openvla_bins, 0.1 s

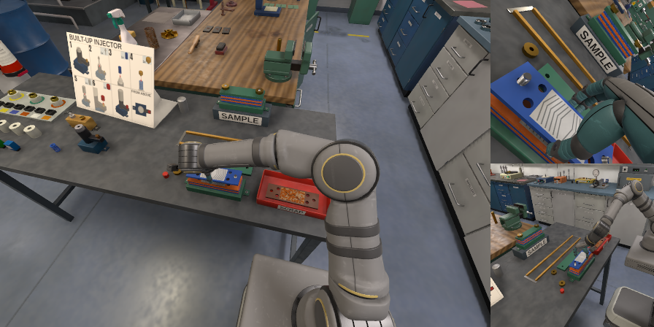R -103 30 687, 2 66 75, 22 -74 64, 51, tips 12 7 105, 18 71 106, 3 71 105. Base. Head 13 52. Camera 647, 0 -61 -79

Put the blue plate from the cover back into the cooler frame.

128 128 128 128 128 128 115 128 128 128 128 128 128 128 128 128 128 128 128 128 128
